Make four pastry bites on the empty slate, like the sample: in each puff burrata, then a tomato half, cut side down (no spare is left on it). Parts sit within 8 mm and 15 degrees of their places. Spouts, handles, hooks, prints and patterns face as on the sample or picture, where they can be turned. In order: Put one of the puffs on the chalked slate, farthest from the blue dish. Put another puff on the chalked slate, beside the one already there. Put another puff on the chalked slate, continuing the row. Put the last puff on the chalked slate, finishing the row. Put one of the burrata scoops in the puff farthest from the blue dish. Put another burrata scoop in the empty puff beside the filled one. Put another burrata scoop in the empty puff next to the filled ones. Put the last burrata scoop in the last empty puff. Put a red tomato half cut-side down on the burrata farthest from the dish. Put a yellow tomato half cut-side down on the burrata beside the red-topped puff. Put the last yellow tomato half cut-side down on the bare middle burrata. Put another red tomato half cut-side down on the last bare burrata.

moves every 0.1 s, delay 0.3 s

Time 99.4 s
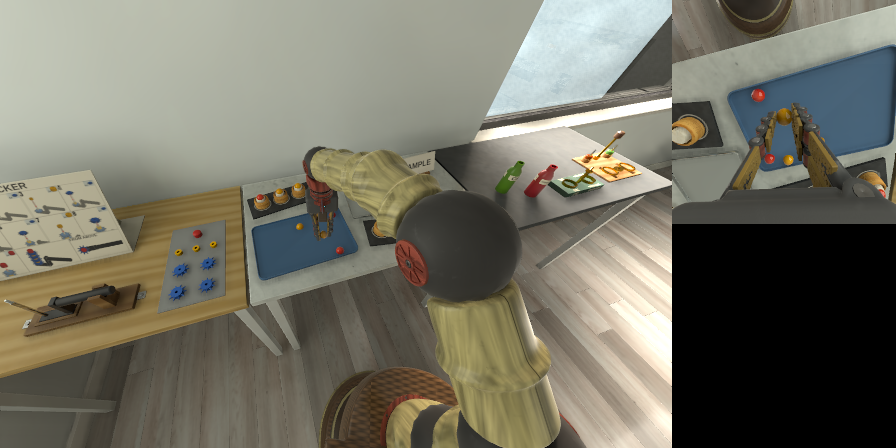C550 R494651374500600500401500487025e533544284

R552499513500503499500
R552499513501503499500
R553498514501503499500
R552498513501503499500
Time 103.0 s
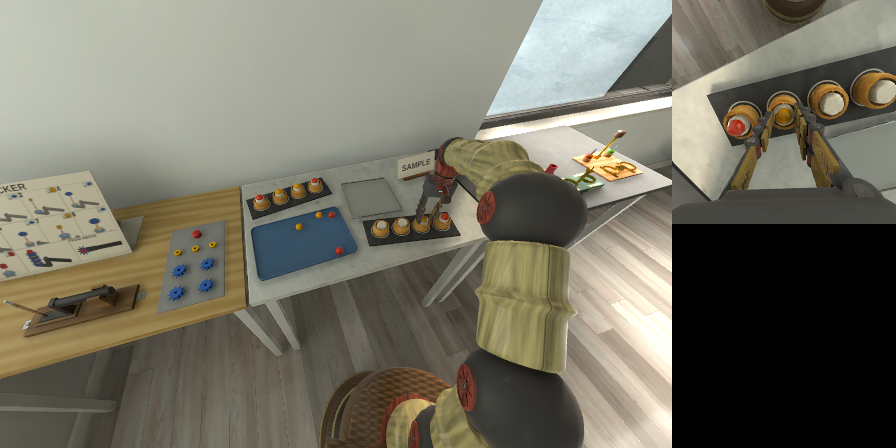C550 R586660399500600500400500504034e565554303

hold
R501493499
R499487499501500500503
R490480499
R479477498
R465481498499499500500
R453489498499498500500
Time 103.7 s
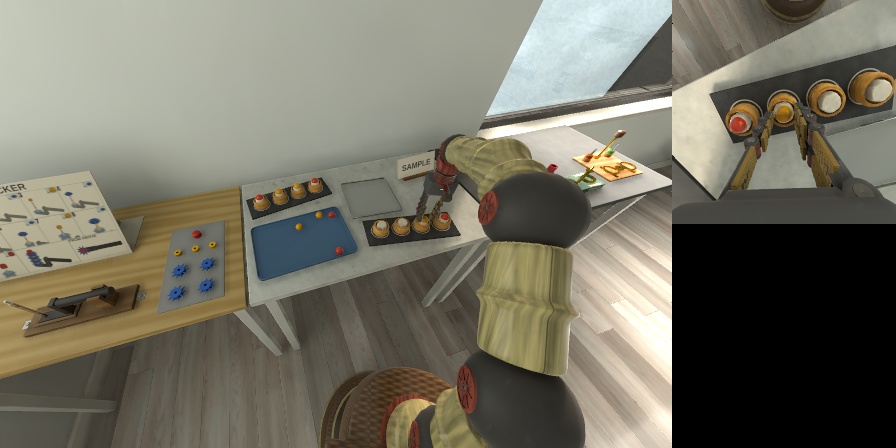C550 R585657398500600500400500504034e565553302

R447495499500497500500
R447498498500497500500
R448498498500497501500
R448498498500496501500
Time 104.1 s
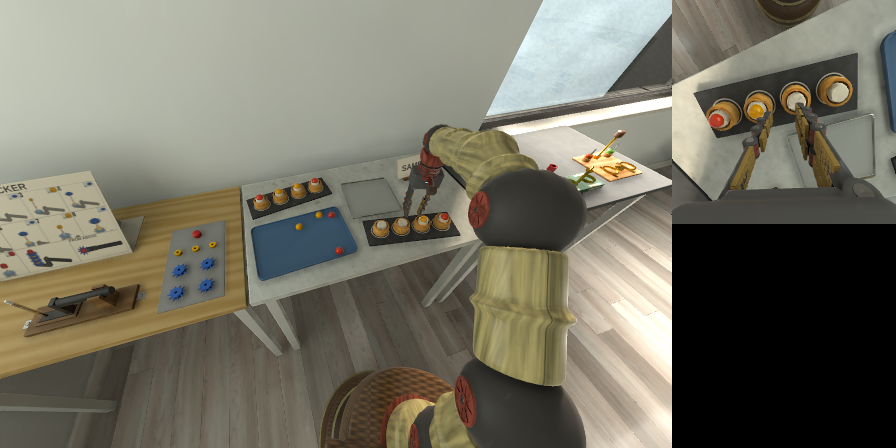C550 R569650398500600500400500502037e559549299

R448498498500496501500
R448499498500496501500
R448499498500496501500
R448498498500496501500
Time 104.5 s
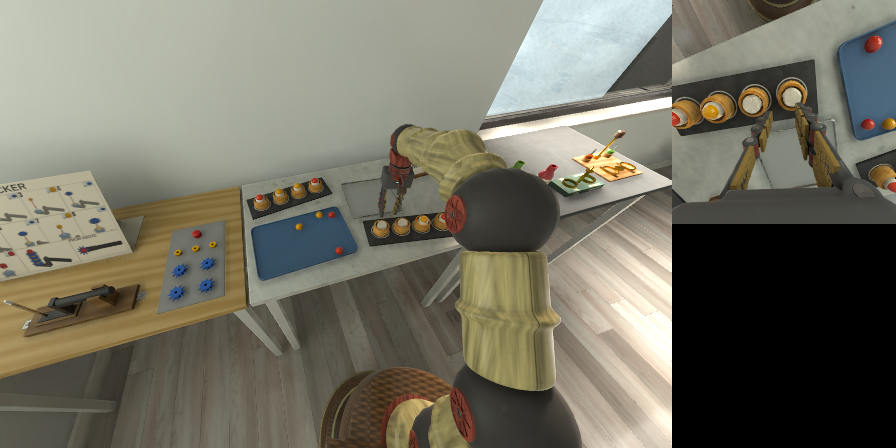C550 R547650398501600500400501496037e551548298

R449498498500495501500
R449498498500495501500
R448499498500496501500
R448498498500496501500
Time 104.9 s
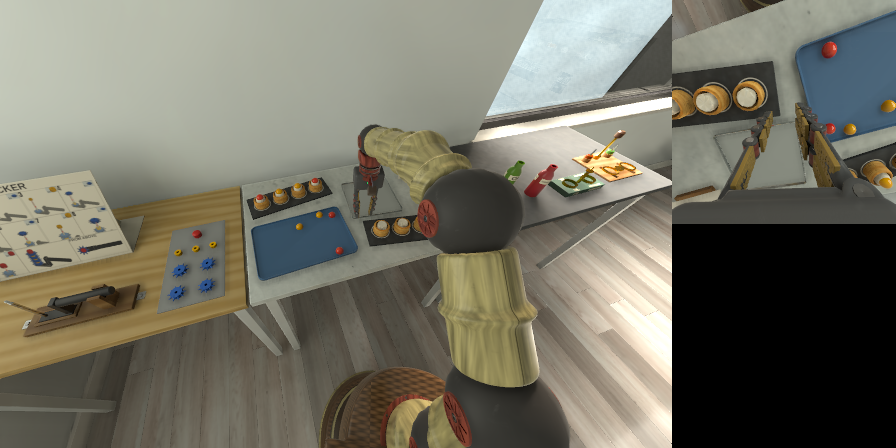C550 R524650397501600500400501490037e543549298

R448498498500496501500
R448498498500496501500
R448499498500496501500
R449501498501496501500
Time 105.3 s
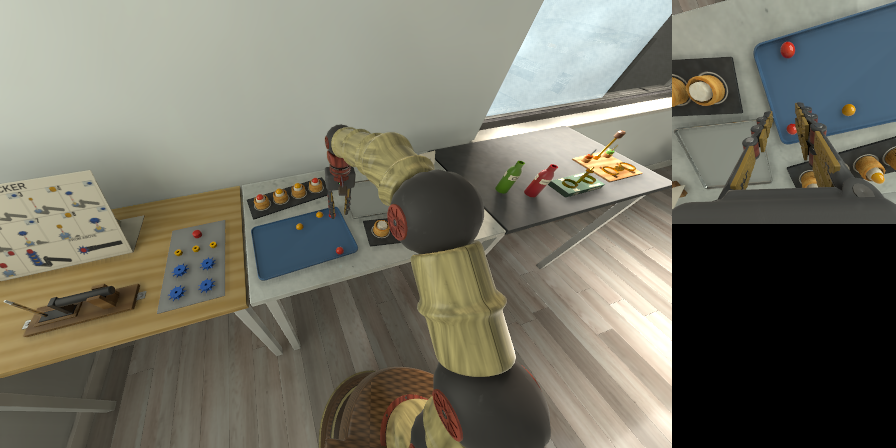C550 R502650397501600500401501484037e534551300

R450507498501497501500
R454513498500497501500
R465521499
R478526499500499501500
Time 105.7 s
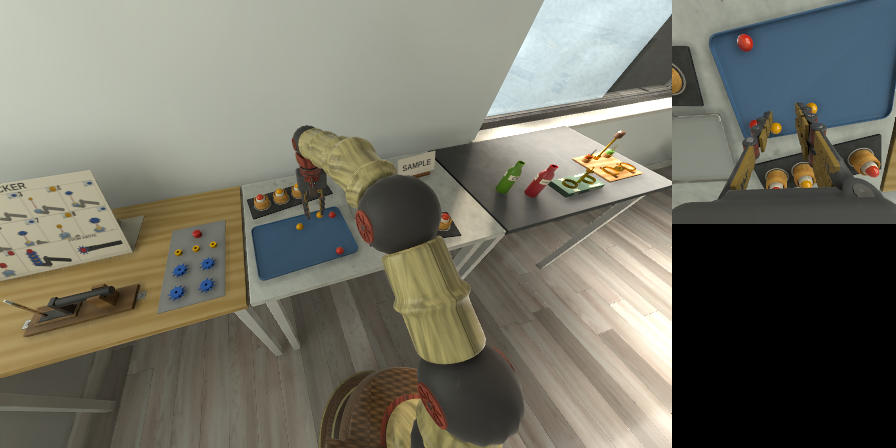C550 R479651396501600500402501478037e524555303

R490522498
R498513498
R501504498
R501500499
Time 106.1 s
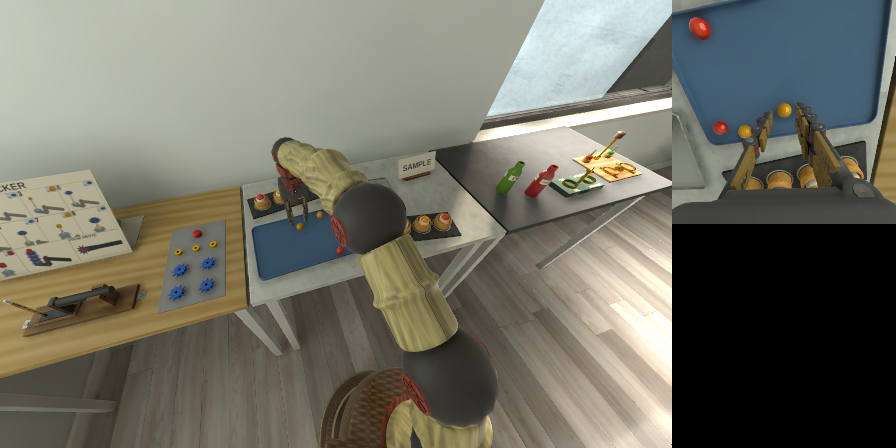C550 R466661396501600500403501476037e516562307

hold
hold
R502501501
R503505502
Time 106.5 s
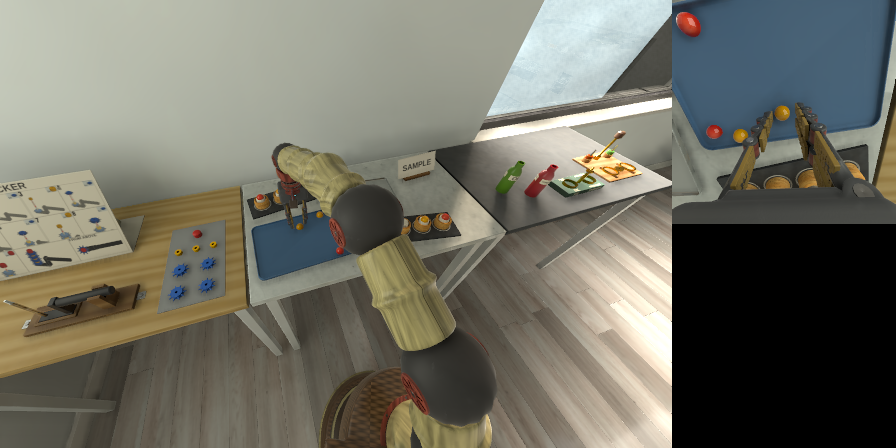C550 R465664396500600500403500476037e515563308

R502512503500499500500
R502516502
R501514501
R501508499
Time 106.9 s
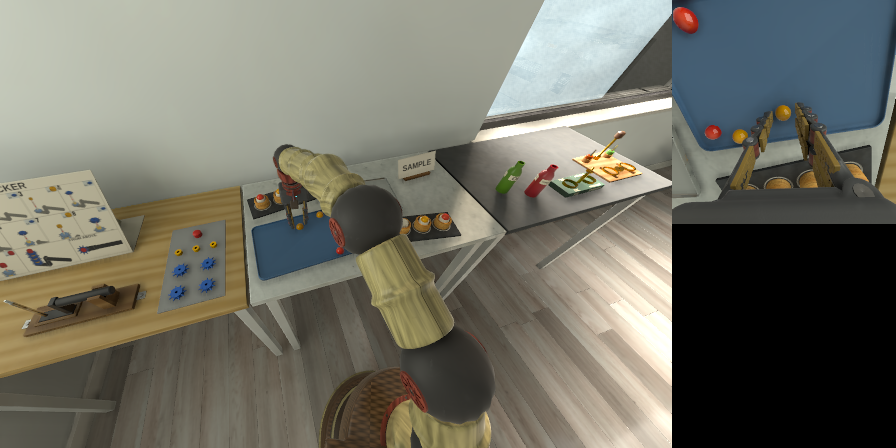C550 R466666397500600500403500476037e514564309

hold
R501500498
hold
hold
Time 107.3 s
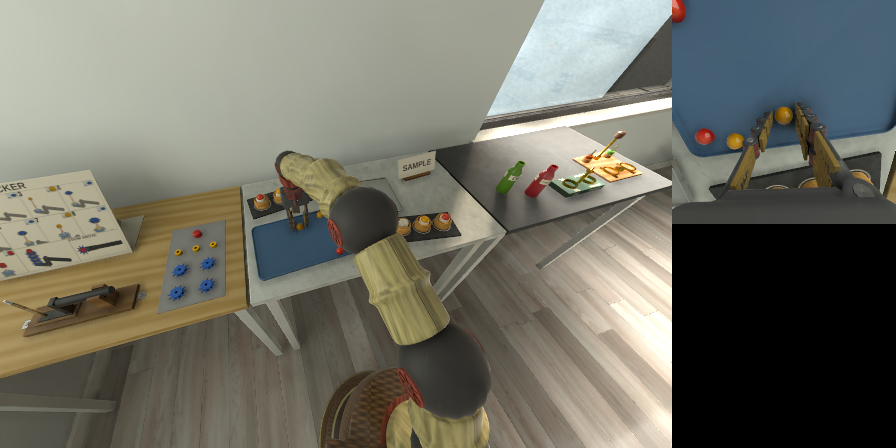C550 R466671397500600500403500475037e514567310

R501499498500500500486
R501498498
hold
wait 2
R501498499
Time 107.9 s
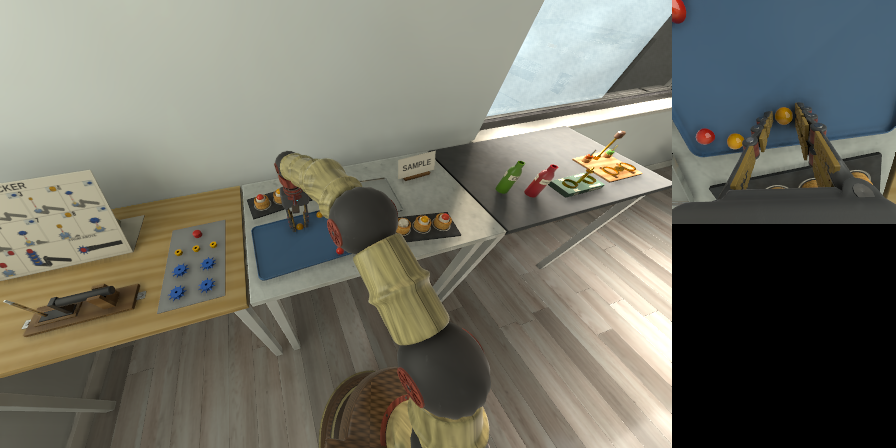C550 R466671397500600500403500475037e514567310

hold
hold
hold
hold
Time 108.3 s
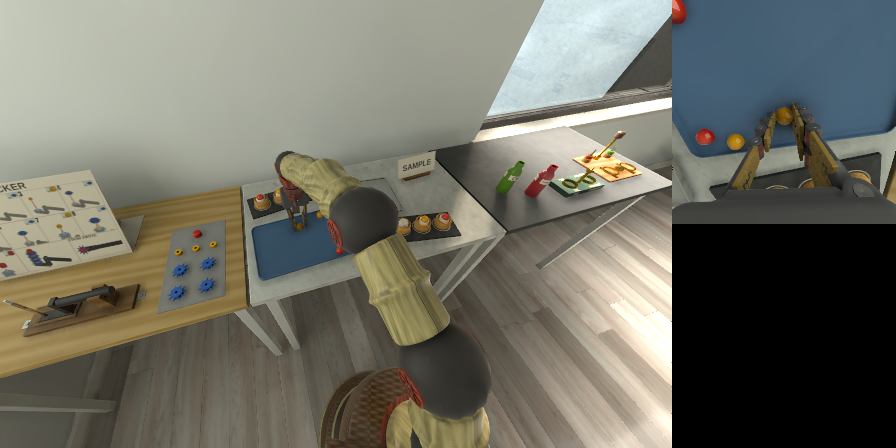C550 R466671397500600500403500475027e514567310

hold
hold
R502498498
hold
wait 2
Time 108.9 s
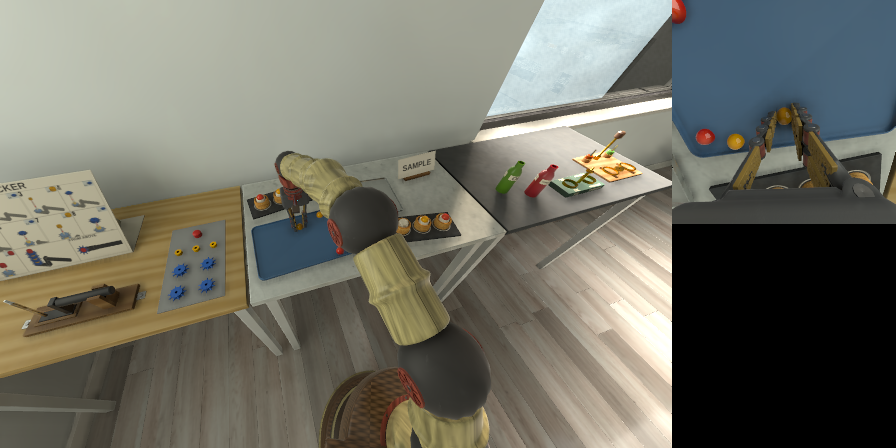C550 R466671397500600500403500475025e514567310

R501492499
R501484499
R503472499
R508464499500501500500
R520458499
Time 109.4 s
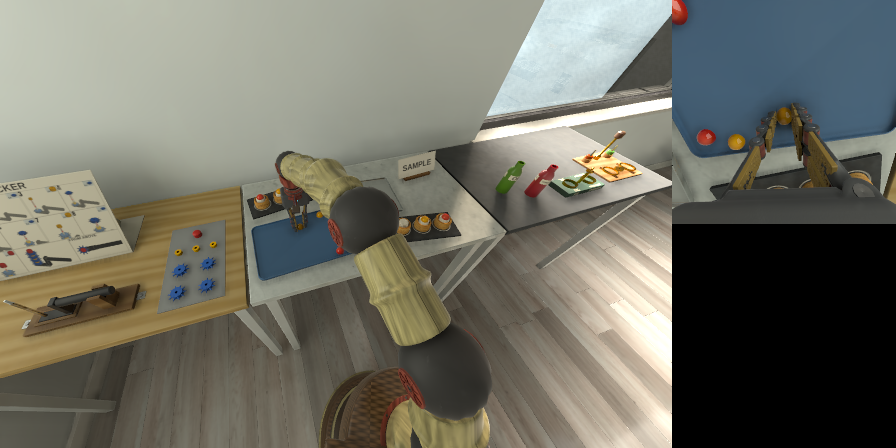C550 R466670397500600500403500475025e514566310

R533461499500502500500
R545473498500502500500
R551486499500502500500
R554495499500503500500
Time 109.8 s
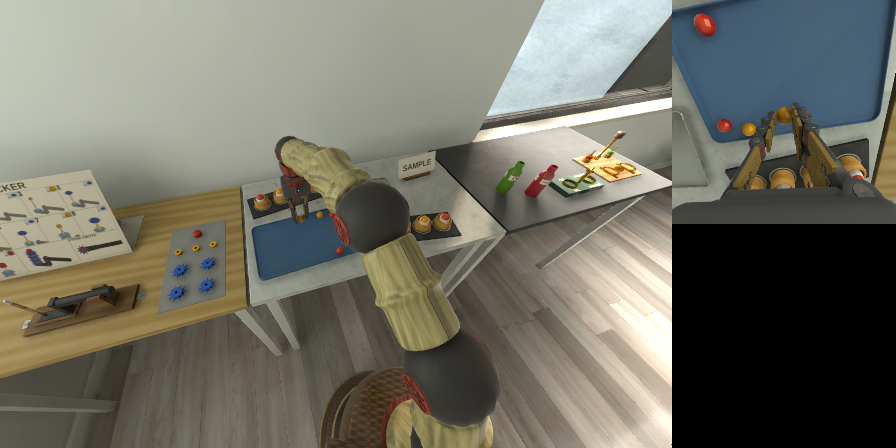C550 R470657397500600500403500476025e518560307

R555498499500503500500
R555498498500503499500
R556498498500503499500
R555498498500503499500
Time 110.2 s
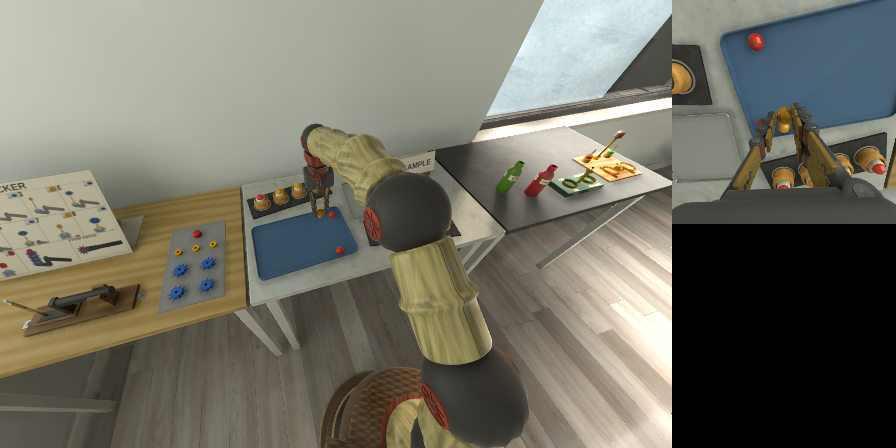C550 R490650397499600500402500479025e528553303

R556498498500503500500
R555498499500503500500
R556498499500503499500
R555498499500503499500
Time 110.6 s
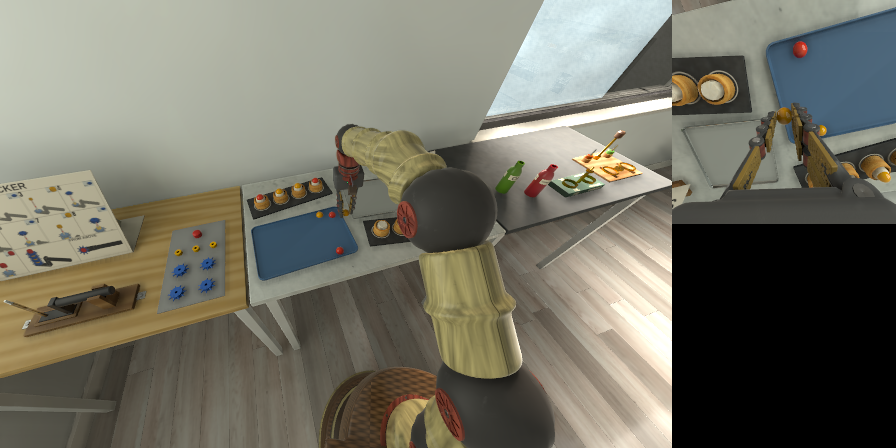C550 R513650397500600500401500484025e538550300

R555499498500502499500
R555500498500502499500
R554500498500502499500
R549503498500502499500
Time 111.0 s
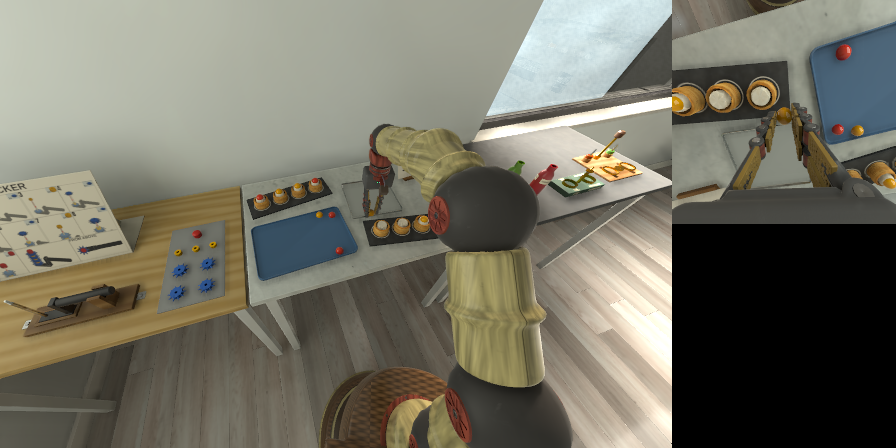C550 R537650397499600500401499488025e547548298

R541506499
R526509499
R513508499
R505504498
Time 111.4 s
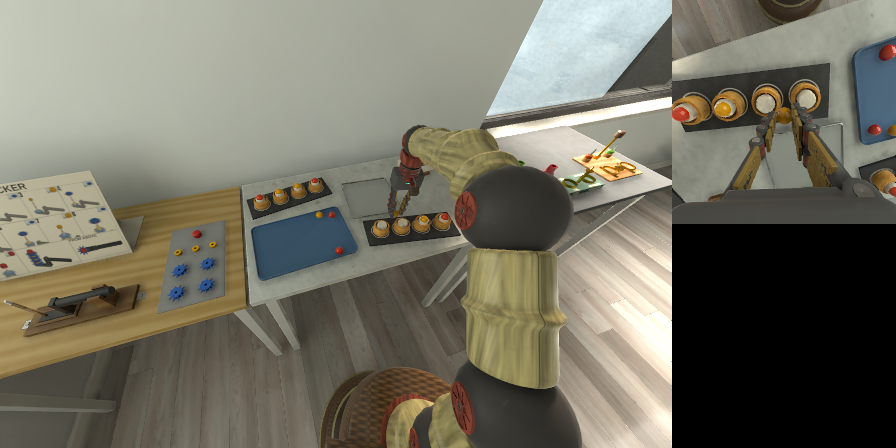C550 R559651397499600500400499491025e554548298

hold
hold
hold
R500504497
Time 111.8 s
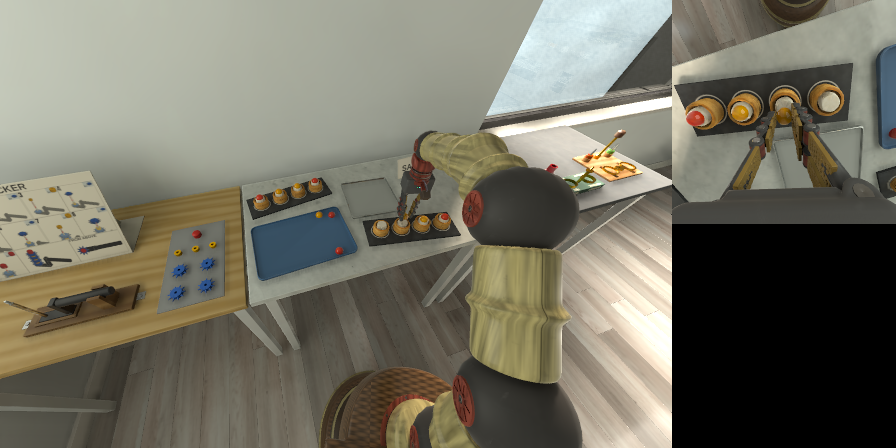C550 R566655397500600500400500491025e557549299

R499508495
R499510495500501500500
R500508497500501500510
R501506498
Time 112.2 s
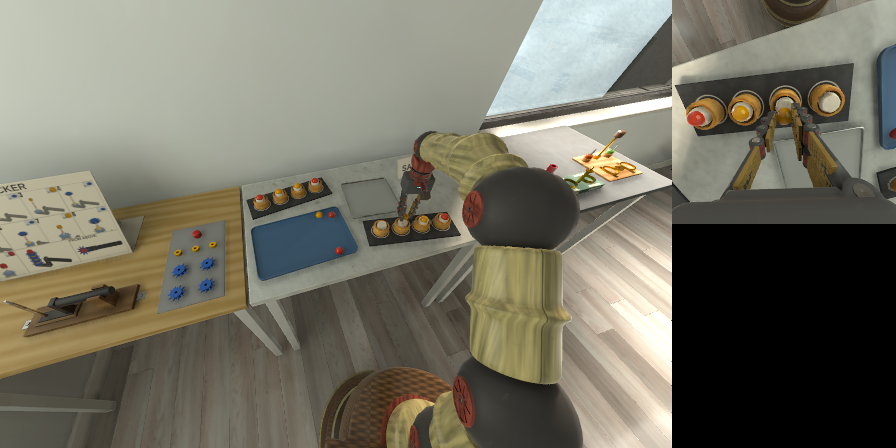C550 R566655397500600500400500491025e557549299

hold
hold
hold
hold
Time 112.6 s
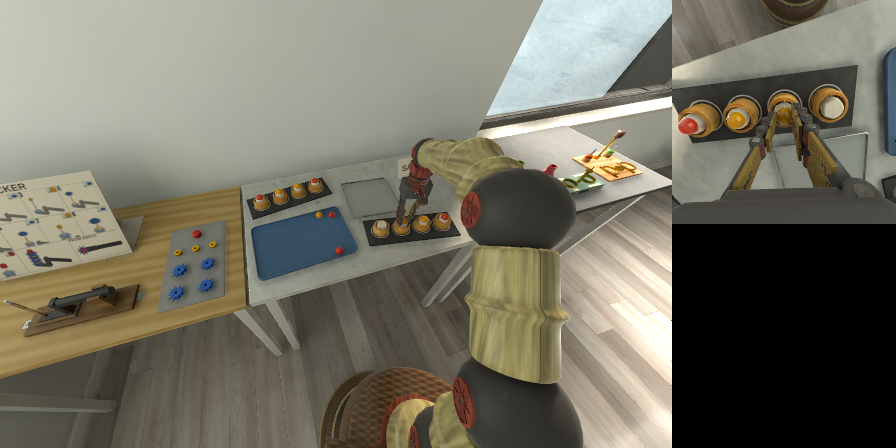C550 R566660396500600500400500492025e557550300

hold
hold
hold
R501493499
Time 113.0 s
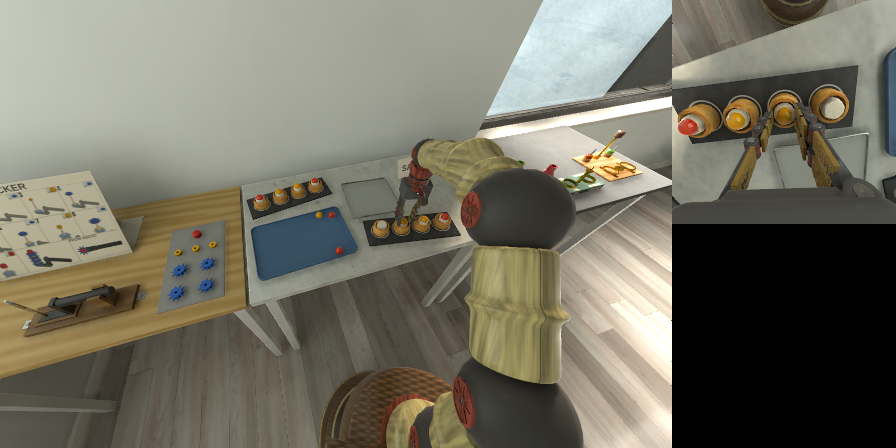C550 R566660396500600500400500492035e557550300

R499487498500500501503
R491480495
R481477490501499500500
R467480484
R457488479500498500500
R452495478499498500500
